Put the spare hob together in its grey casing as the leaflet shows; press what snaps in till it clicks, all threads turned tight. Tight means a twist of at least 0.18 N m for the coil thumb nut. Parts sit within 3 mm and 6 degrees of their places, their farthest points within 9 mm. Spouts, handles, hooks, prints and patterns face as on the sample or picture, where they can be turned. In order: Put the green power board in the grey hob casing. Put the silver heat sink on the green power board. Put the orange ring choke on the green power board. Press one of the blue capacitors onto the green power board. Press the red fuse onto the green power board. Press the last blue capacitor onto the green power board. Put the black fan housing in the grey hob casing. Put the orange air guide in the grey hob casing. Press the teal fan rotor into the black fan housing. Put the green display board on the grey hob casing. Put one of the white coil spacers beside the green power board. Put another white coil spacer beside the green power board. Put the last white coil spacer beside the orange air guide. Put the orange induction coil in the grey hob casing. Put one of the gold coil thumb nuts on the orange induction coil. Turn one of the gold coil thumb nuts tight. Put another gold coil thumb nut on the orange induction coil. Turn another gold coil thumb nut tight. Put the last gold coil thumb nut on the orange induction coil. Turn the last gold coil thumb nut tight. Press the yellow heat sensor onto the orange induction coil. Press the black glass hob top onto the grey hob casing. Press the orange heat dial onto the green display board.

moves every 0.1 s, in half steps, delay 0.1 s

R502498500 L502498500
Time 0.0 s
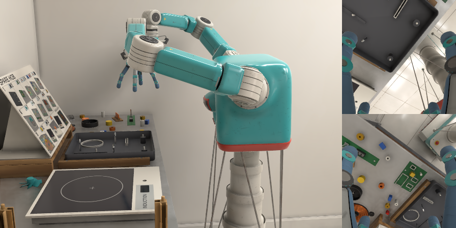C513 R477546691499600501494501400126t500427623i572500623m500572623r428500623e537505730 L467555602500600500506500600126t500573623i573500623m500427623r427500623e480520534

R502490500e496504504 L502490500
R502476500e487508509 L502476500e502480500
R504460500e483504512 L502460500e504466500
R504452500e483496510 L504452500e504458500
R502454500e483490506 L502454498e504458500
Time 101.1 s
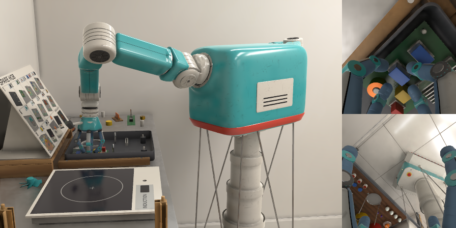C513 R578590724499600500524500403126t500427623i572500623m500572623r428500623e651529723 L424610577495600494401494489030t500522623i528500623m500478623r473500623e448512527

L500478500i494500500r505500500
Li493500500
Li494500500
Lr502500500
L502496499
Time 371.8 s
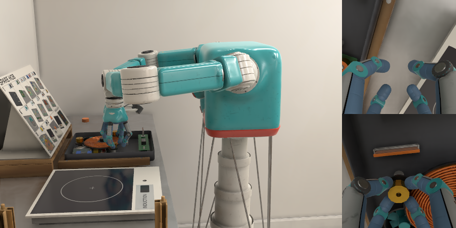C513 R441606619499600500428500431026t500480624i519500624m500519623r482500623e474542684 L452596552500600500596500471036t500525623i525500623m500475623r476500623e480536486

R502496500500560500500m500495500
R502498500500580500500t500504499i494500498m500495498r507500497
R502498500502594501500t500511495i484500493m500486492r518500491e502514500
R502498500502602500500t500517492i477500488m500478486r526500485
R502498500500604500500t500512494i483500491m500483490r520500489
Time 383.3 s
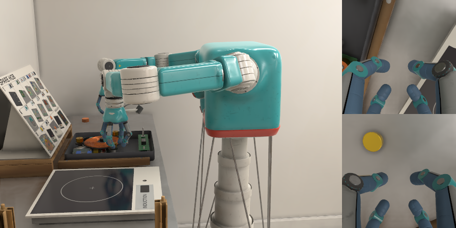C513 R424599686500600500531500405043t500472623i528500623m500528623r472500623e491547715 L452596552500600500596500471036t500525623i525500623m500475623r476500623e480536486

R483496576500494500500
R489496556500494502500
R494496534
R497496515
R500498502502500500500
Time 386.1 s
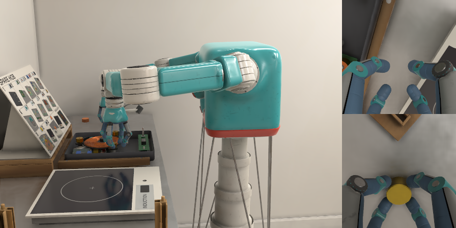C513 R421616701500600500535500406030t500478623i522500623m500522623r478500623e492553715 L452596552500600500596500471036t500525623i525500623m500475623r476500623e480536486

Rt500511494i482500491m500483491r517500491
Rt500522487i468500479m500468479r532500479
Rt500528481i461500469m500461470r539500470
Rt500527482
Ri462500470m500463471r537500471
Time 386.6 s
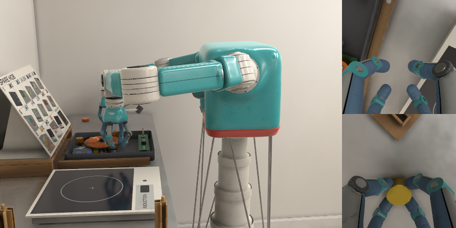C513 R421616701500600500535500406025t500480622i519500622m500519622r481500622e492553715 L452596552500600500596500471036t500525623i525500623m500475623r476500623e480536486

Rt500526483
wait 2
R502480500 L506498482500496500500
R502462500 L510498465500494500500
R503438493 L516496447500490500500
R502426481 L517496441500490500500
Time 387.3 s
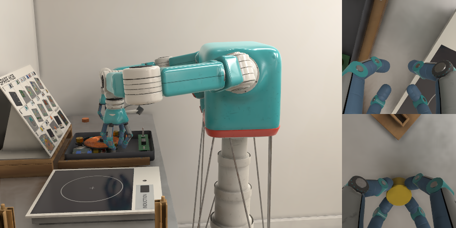C513 R421611701500600500535500406025t500481622i519500622m500519622r481500622e492551715 L453596547500600500596500473036t500525623i525500623m500475623r476500623e482535483

R505424460 L515498449500490500500
R508432437 L512498464500494500500
R509454418 L506496482500496500500
R512476403 L503496493
R514492394
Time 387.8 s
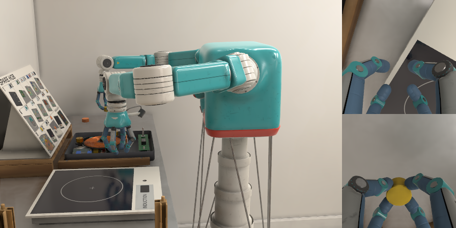C513 R423595685500600500535500406025t500481622i519500622m500519622r481500622e490544715 L456596537500600500598500480036t500525623i525500623m500475623r476500623e489534474

R514496392
R514496392
R512498392498498500500
R512498394e470516443
R514496392
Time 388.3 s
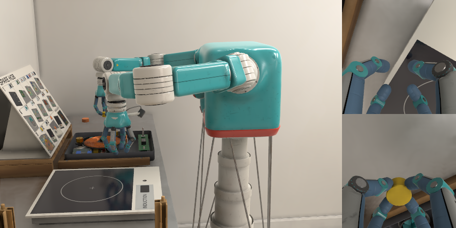C513 R426595656500600500535500406025t500481622i519500622m500519622r481500622e483546704 L456596537500600500598500480036t500525623i525500623m500475623r476500623e489534474

R514496394
R512498394
R514498392
R514498392
R513496396
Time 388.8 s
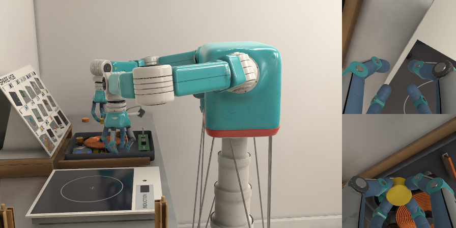C513 R429595627500600499536500407025t500481622i519500622m500519622r481500622e476548686 L456596537500600500598500480036t500525623i525500623m500475623r476500623e489534474

R513496398
R512498405
R511502415
R509510440
R506516466
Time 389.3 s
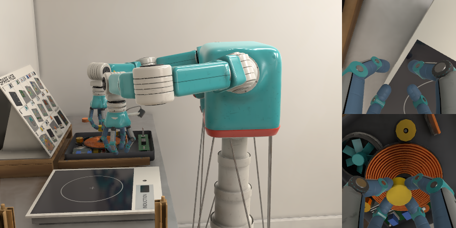C513 R432596602500600499536500407025t500481622i519500622m500519622r481500622e473547664 L456596537500600500598500480036t500525623i525500623m500475623r476500623e489534474

R503510487
R501502498
hold
hold
R502508500
R502520500502498500500
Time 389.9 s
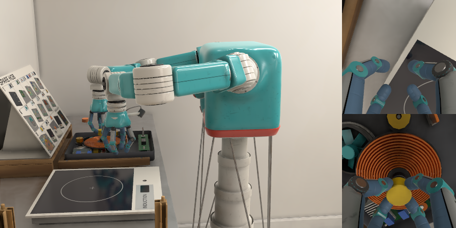C513 R432598599499600499536500407025t500481622i519500622m500519622r481500622e473548660 L456596537500600500598500480036t500525623i525500623m500475623r476500623e489534474

R502522500
R502518500
R502516500
R502514500
R500506500
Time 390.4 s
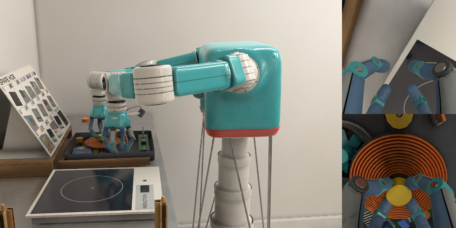C513 R433604599500600500536500407025t500481622i519500622m500519622r481500622e474551659 L456596537500600500598500480036t500525623i525500623m500475623r476500623e489534474

hold
hold
R502512500
R502522500
R502530501m500463472r537500473
R500536500
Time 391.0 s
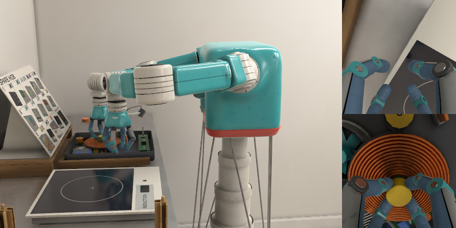C513 R432605599499600500536500407025t500481622i519500622m500519622r481500621e474551659 L457596537500600500598500480036t500525623i525500623m500475623r476500623e489534474

R500536500
hold
hold
R500522500
R500510500
R500500500
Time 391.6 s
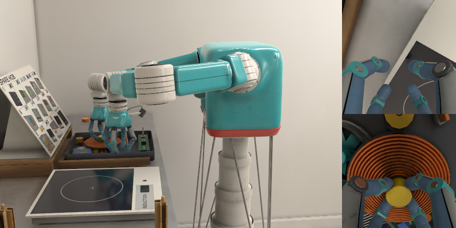C513 R433605599499600500536500407025t500481621i519500622m500519621r481500621e474552659 L457596537500600500598500480036t500525623i525500623m500475623r476500623e489534474

R500490500
R500490500i463500471m500463471r537500471
hold
hold
Rt500514493i478500488m500478488r522500488 L497486480t500509500i509500500m500491500r491500500
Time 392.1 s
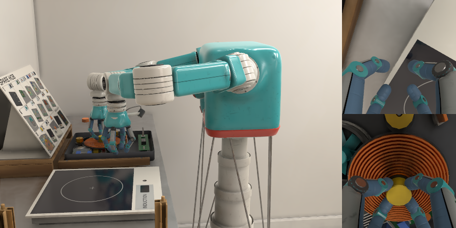C513 R433605599500600500536500407025t500481621i519500622m500519622r481500622e474551659 L456596537500600500598500480036t500525623i525500623m500475623r476500623e489534474

R500494500t500500499i499500500m500499500r501500500 L492478459500496500500t500517500i517500500m500482500r482500500
Rt500499500i501500500m500501500r499500500 L486480433500482500500t500523500i524500500m500476500r476500500
R502496500t500498500i502500500m500502500r498500500 L483488418500470500500t500526500i527500500m500473500r473500500
R502498500t500497500i502500500m500503500r497500500 L481492410500464500500t500526500i528500500m500472500r472500500
L482496414500464500500t500523500i525500500m500475500r475500500
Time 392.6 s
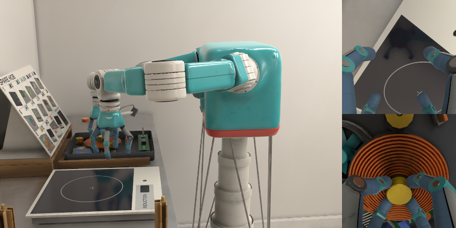C513 R432604599500600500536500407031t500478622i522500623m500522623r478500622e474551659 L453592522500600500600500495092t500554624i552500624m500448624r448500624e496530467

R502500501i501500500 L482498414498464500500i516500499m500484499
R502498501i503500500m500502500r498500500 L485498419498466500500t500507499
R502488500t500499501m500503500r497500500 L487498437500472500500
R502474500t500498501i503500500m500503500 L492498457500480500500m500499500
R500466500t500498501r497500500 L496498476
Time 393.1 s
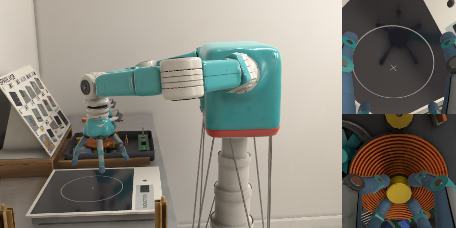C513 R432603599500600500536500407037t500475622i525500623m500525623r475500623e474551659 L448592502500600500597500525126t500572623i572500623m500428623r427500623e506528460

R500464500t500498500i502500500m500502500 L500496492498496500500
R502470501500496500500t500498500
R502476501500492500500
R502484500
hold
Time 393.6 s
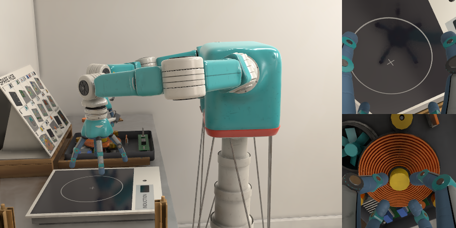C513 R432596599500600500539500408042t500472623i528500623m500528623r472500623e473547660 L448592500500600500596500528126t500573623i572500623m500427623r428500623e506528460

hold
L502520500
L504542499
L505558497e494518501
L505562497
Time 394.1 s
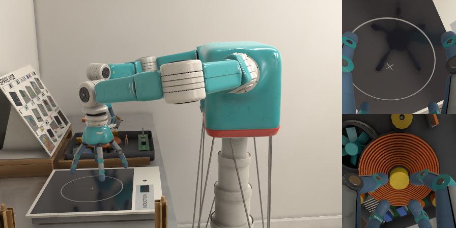C513 R432596599500600500539500408042t500472623i528500623m500528623r472500623e473546660 L448598499500600499596500528126t500573623i572500623m500427623r428500623e506530460

L504550499
L504536499
L502528500
L507522503
L519512512
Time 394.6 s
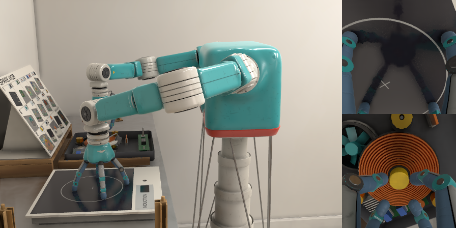C513 R432596599500600500539500408042t500472623i528500623m500528623r472500623e473546660 L448610499500600499596500528126t500573623i573500623m500427623r427500623e505535460

L537512524
L549512532501500498500
L556512536
L556512536
L554510537t500499501
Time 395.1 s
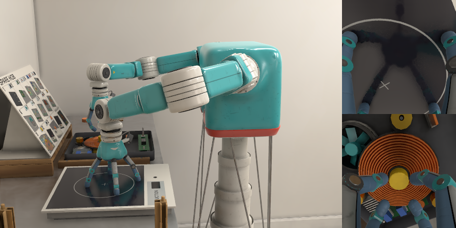C513 R433596599500600500539500408042t500472623i528500623m500528623r472500623e473546660 L457610506499600500596501528126t500573623i573500623m500426623r426500623e507534459

L551510533m500502501
L543510527
L528510516r502500501
hold
Lm500503501
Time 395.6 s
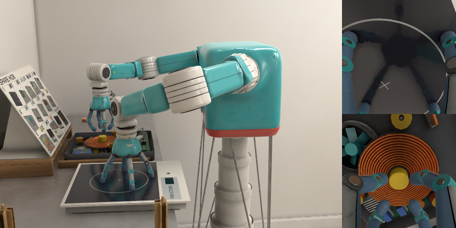C513 R433596599500600500539500408042t500472623i528500623m500528623r472500623e473546660 L466610513500600500596500528126t500573623i573500623m500426623r427500623e508534458

hold
R500494500 Lt500495500i495500500m500506500r505500500
R500484500 L506500501t500488500i488500500m500513500r513500500
R501470498 L506490501t500488500i488500500
R501466498500498500500 L504478499t500489500i487500500m500514501r513500500
R502472500498496500500 L502466500t500493500i495500500m500506500r505500500
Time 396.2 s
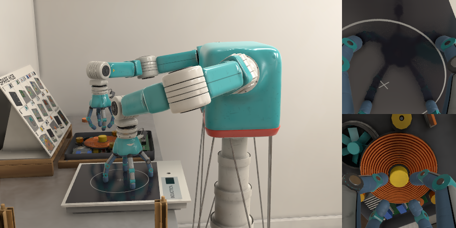C513 R432593599500600500540500408042t500472623i528500623m500528623r472500623e473545660 L467609513500600500596500528114t500563623i564500623m500436623r436500623e508534458

R502484501498496500500 L502454500t500494500i495500500m500506500r506500500
R500494502500498500500 L502448500t500502501i493500501m500507501r507500501
L500452500500496502500t500495501i480500500m500519500r520500500
R502498500 L500462500500492500500t500499500i499500500m500501500r501500500
L502476500t500497499
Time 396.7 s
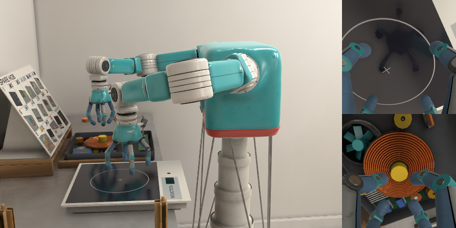C513 R432590599500600500542500409042t500472623i528500623m500528623r472500623e472543660 L467599513500600500596500529094t500557624i551500624m500449624r449500624e510529457

Lt500500499
hold
hold
L500498502 B500501501
B498501509
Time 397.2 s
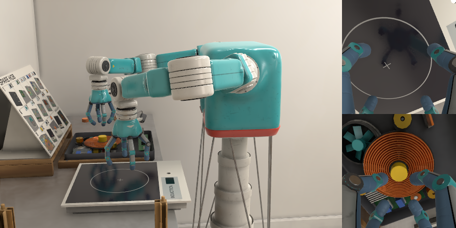C513 R432589599500600500542500409042t500472623i528500623m500528623r472500623e472543660 L467596513500600500595500531095t500554623i554500623m500446623r446500623e510528457

B495501525
L506498499 B492501544
B490501558
R502496498 L504498497 B488503567
B487505572
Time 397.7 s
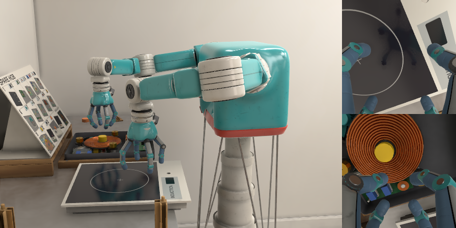C513 R437589586500600500552500414042t500472623i528500623m500528623r472500623e470543653 L481596504500600500591500542095t500554623i555500623m500446623r446500623e527528455

B488506573
R502498500 B489509566
B492511554
B495513538
L498498500
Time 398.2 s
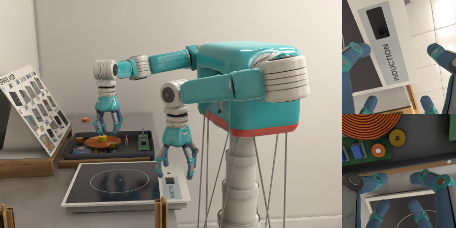C513 R446589564500600500567500426042t500472623i528500623m500528623r472500623e465543636 L505596493500600500581500559095t500554623i555500623m500446623r446500623e561528453

R498498504
R501496506 L500496504
hold
hold
hold
